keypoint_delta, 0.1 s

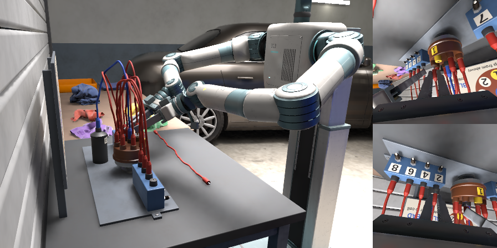R -226 348 1110, -71 54 -45, 54 0 -84, 14. L -163 318 1026, -81 53 25, -29 0 -96, 14. Base. Camera 471, 1 28 96, 100 -2 0

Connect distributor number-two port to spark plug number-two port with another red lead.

R500509500507499488492499512 L500509500504500514496500487 B500500500
